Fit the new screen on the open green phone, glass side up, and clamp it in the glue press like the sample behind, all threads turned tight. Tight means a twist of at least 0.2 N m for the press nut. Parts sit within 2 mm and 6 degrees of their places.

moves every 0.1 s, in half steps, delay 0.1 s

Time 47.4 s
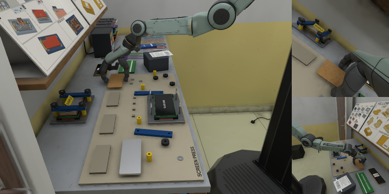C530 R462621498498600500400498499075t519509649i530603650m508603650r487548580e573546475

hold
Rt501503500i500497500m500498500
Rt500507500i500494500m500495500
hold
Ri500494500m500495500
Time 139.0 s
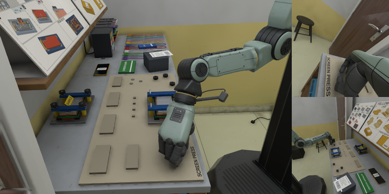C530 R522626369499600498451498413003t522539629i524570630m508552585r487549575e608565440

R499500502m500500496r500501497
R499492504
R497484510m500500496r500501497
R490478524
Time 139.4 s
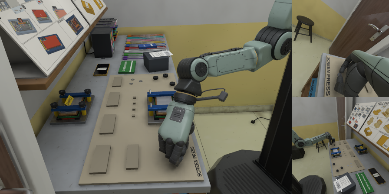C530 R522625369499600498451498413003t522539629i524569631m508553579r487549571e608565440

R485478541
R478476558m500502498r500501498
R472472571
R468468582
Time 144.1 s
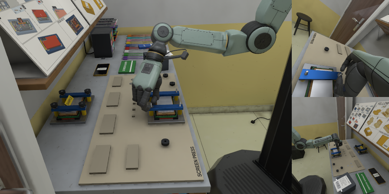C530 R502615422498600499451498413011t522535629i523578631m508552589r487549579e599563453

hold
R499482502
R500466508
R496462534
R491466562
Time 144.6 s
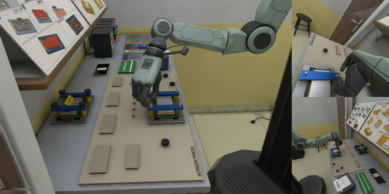C530 R501609425497600499451498413011t522535629i523578631m508552589r487549579e598563454

R486482586
R484500598
R486512600
R486516598501500498500
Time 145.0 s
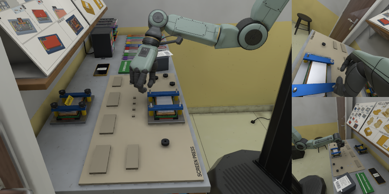C530 R498607443497600498451497413011t522535629i523578631m508552589r487549579e595561458

R486516598
R486518600
R486518600
R484516600
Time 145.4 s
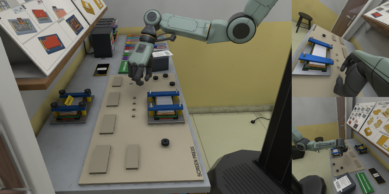C530 R495612468498600498451497413011t522535629i523578631m508552589r487549579e587557469

R484516598
R487518596
R488520586
R489518574503500499500
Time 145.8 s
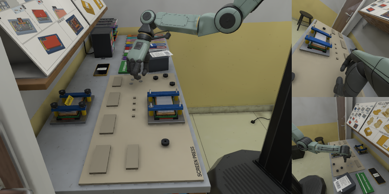C530 R492616489498600498451497413011t522535629i523578631m508552589r487549579e579549481

R492518554
R494516534
R498510514
hold
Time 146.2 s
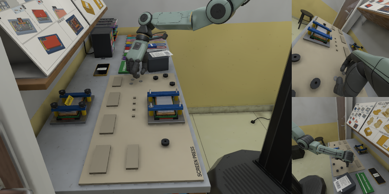C530 R491619498499600498451498413011t522535629i523578631m508552589r487549579e574544486

hold
hold
R500510500
R498522499
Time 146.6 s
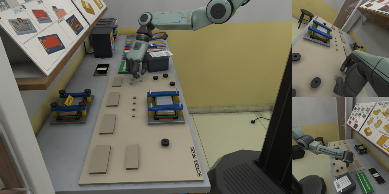C530 R491620498499600499451498413011t522535629i523578631m508552589r487549579e574544486

R498526499
R500524500
R500520500
R500514500
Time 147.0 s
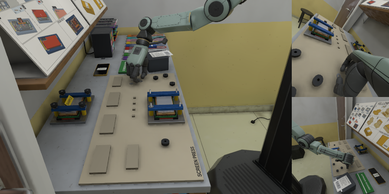C530 R491626498499600499451498413011t522535629i523578631m508552589r487549579e572541487

hold
hold
Rt500501500i500498500
Rt500505500i501495500
hold
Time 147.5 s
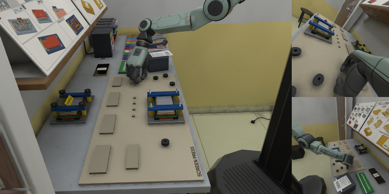C530 R490626498499600499451498413010t522536629i523577631m508552589r487549579e572541488

Ri501495500
Ri500495500
Ri500495500
Rt500501500i500495500
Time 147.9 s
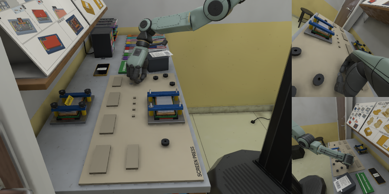C530 R491626498499600499451498413002t522540629i524571631m508552589r487549579e572541488

Rt500500499i500498499
Rt501502498i501497498m500500497r500500497
Rt501503498m500500496
Rt500505498i501495498r500500496
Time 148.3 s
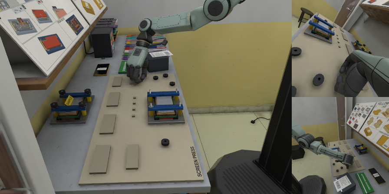C530 R491626498499600499451498413003t523539628i525569630m508553587r487549577e572541488

Ri500496499m500500496r500500497
Rt500503499i500497499m500500496r500500497
Rm500500496r500500497
Rr500501498
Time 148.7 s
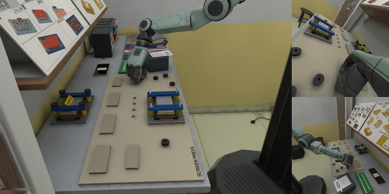C530 R491626498499600499451498413003t522539629i524569631m508553582r487549574e572541488

hold
R501492496
R501484490
R505480476
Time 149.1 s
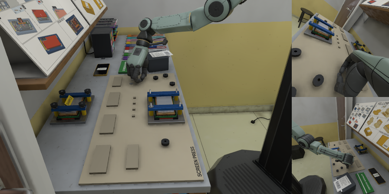C530 R491625497499600499451498413003t522539629i524569631m508553581r487550572e573543486

R509478459m500500501r500500501
R512476443
R515472431
R517470419498500499500t500504499r500500499
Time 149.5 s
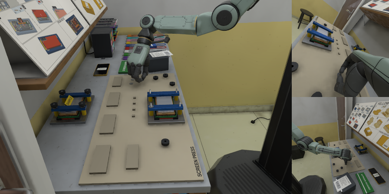C530 R493619485499600499451499413003t522539629i524569631m508553582r487550573e581551478

R517466411i501496498m500501498r500501498
R519464405t501505498m500501497r500501497
R519466405i501495498m500500497r500501497
R519470412m500500497r500501497
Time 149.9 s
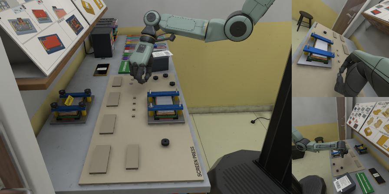C530 R497611465499600499451499413003t523539629i525569631m508553579r487551570e590558467

R517476419
R515486431m500501498
R511494445i500496498
R507504463t500504498
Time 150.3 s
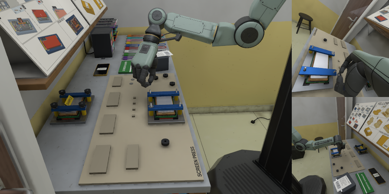C530 R501608449499600499451499413003t523539629i524569631m508554577r487551568e595561461

R505510478i501497498m500500501r500500501
R503510490t500503499m500499503r500499502
Rm500499504r500499503
Rr500499503
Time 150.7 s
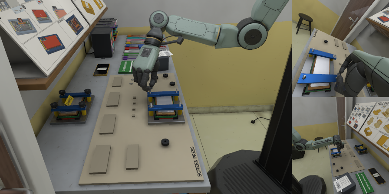C530 R501609446499600499451498413003t522539629i525569631m508553579r487551570e596562460

Ri500498499m500500502
hold
R499502502
R497506503
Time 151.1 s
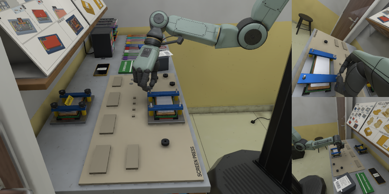C530 R501609446499600498451498413003t522539629i524569631m508553581r487550572e596562460

R497506501
R500506500
R500508500
R500510500
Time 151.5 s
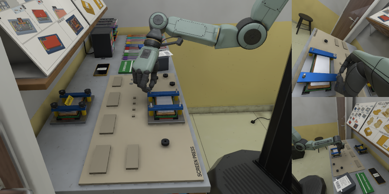C530 R501611447499600498451498413003t522539629i524569631m508553581r487550572e596561460

hold
hold
hold
R500506500
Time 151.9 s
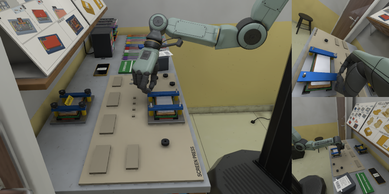C530 R501612447499600498451498413002t522540629i524569631m508553581r487550572e596562460

R500514500
R500514500t500503499i500497499m500500501
R500510500
hold
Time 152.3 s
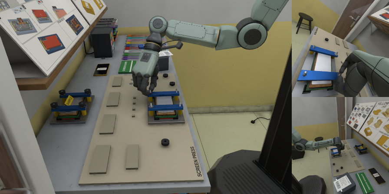C530 R501614447499600498451498413002t522540629i524569631m508553581r487550572e596562460

hold
Rm500500499
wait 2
Rt500501500i500499500
Rt500499500i500501500m500500501
hold
Rt500498500i500502500
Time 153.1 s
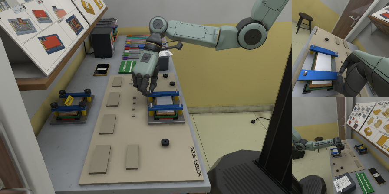C530 R501615447499600498451498413002t522540629i524569631m508553581r487550572e596562460

Rt500498500i499504500m500500502r500499502
Rt500495500i499507500m500499504r500499504
Ri499507500m500498504r500499505
Ri500505499m500499504r500499505
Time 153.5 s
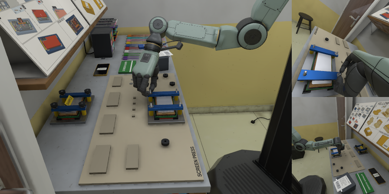C530 R501615447499600498451498413008t522536629i524574631m508552584r487549575e596562460

Rt500500499m500501504
Rr500500502
Rt500501500
Rr500500501
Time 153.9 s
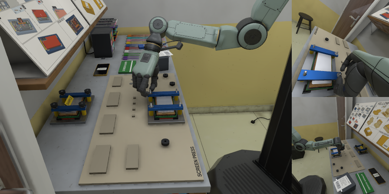C530 R501615447499600498451498413011t522535629i524578630m508553589r487549579e596562460

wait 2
R498484506
R496472513500502500500
R489478536500512500500
R482490557501524498500
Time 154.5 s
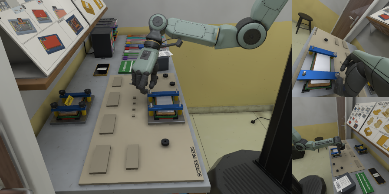C530 R500611449499600498449498414011t522535629i524578630m508553589r487548580e595561462

R478498564500530500500
R478504564500534500500
R478508562502534501500
R480508559502534501500
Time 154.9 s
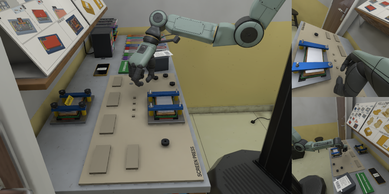C530 R496611462499600498433498426011t522535629i524578630m508553589r487548580e595561464

R480508557502534501500
R480506557502534501500
R480506557502534501500
R481508555499534502500
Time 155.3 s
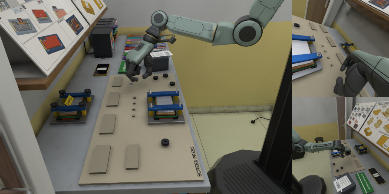C530 R491612477499600499414499449011t522535629i524578630m508553589r487548580e595560467

R481510555499536502500
R480510557502534501500
R480508559502534501500
R479510561502534501500
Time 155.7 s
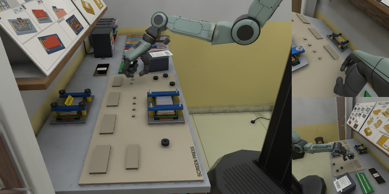C530 R487614488499600499404498471011t522535629i524578630m508553589r487548580e594560469

R480512557502530501500
R482514551502526501500
R487516540502518501500
R492514527502510501500
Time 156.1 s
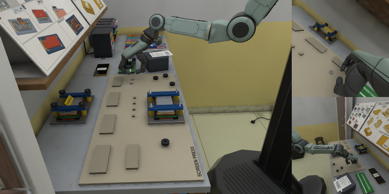C530 R482618502499600499400499496011t522535629i524578630m508553589r487548580e591558473

R496508513
hold
hold
hold
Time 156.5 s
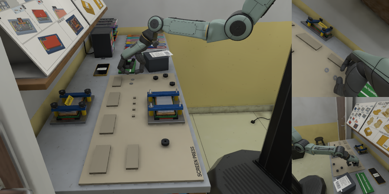C530 R481619504498600500400498498011t522535629i524578630m508553589r487548580e590557473

hold
R499512497500502500500
R499524497
R501528498
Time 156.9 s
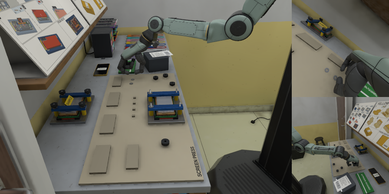C530 R481621504498600500400498499011t522535629i524578630m508553589r487548580e590557473

R500526500
R500520500
R500514500
hold
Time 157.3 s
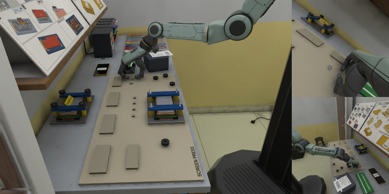C530 R481626504498600500400498499011t522535629i524578630m508553589r487548580e589557473

R500502500
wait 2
Rt500503500i500497501
Rt500504500i500496501
Ri500495500
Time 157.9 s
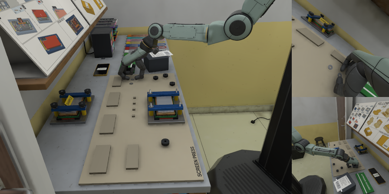C530 R481626504498600500400498499008t522537629i524576631m508553589r487548580e589557473

Rt500503500i500495500
Ri501495500
Ri501495500
Rt500502500i501495500
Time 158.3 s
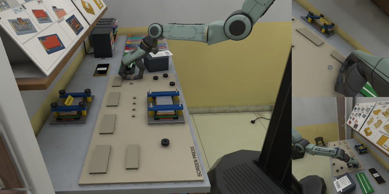C530 R481626504498600500400498499003t522540629i524571631m508553589r487548580e589557473

Rt500498500i499500500
Rt500501499i500498499r500500499
Rt500504498i500496498m500500496r500500496
Ri501495498
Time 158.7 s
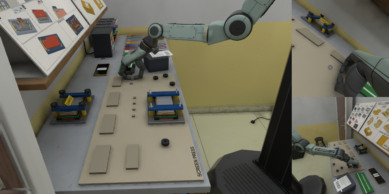C530 R481626504498600500400498499003t522540629i524570630m508553588r487548578e589557473

Rr500500496
Rm500500496r500500497
Rr500500497
Rm500500496r500500497
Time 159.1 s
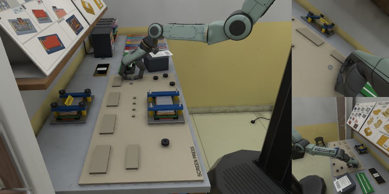C530 R481626504498600500400498499003t522540629i524570630m508553584r487549574e589557473

R503496499m500500496r500501497
R503488497
R510482487500504500500m500500497r500501497
R523482474500510500500t500503498i500498499r500501498
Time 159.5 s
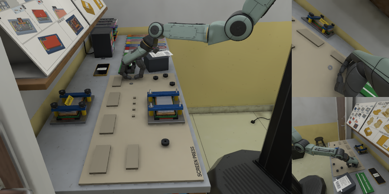C530 R482624503498600500400498501003t522539629i524569630m508553579r487550570e591558472

R533482462499518502500m500500501r500501500
R540480454500524500500i500497499r500500502
R544480445500528500500
R548480442500530500500t501504498i501496498
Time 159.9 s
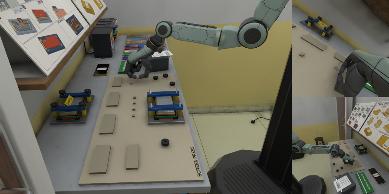C530 R491620493497600501402497518003t522540629i524570631m508553580r487550571e604564463

R550480440499532497500m500500499r499501499
R549480442499534497500i501495497m500500498r499501498
R548480442500536500500i501495498m500501497r500501497
R547480443500536500500t500505498
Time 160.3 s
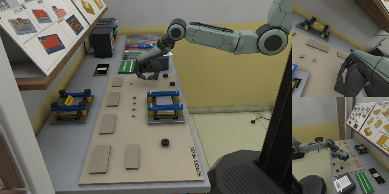C530 R502615480498600501410498543003t523539629i524570631m508553578r486551569e617567456

R547482443499534497500r500501498
R548482442499534497500
R548480442501534498500
R550480440501536498500
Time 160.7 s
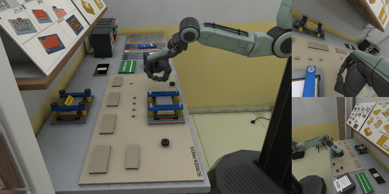C530 R511611469498600501423498563003t523539629i525569631m508554577r486552567e623568453

R550482440499534497500
R550486440499530497500
R546490445499526497500
R540496452499522497500
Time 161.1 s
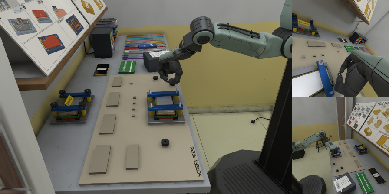C530 R524607454498600502443497582003t523540629i525569631m508554577r486552567e628568452

R530506463499516497500
R518514474499508497500
R509514486t500504499i500496498m500500499
Rt500502499i500497498m500500501r500499501
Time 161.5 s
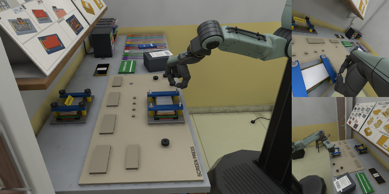C530 R529609449498600502449498586003t523539629i524569631m508554576r486552567e629568452

R501502498m500499503r500499503
Rm500499504r500498504
Rm500499504
R500502500
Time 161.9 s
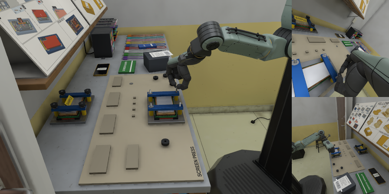C530 R529609448499600501449498586003t522539629i524569630m508553580r486550571e629568452

R499504497501500498500
R499506497r500500501
R498506499
R500506500
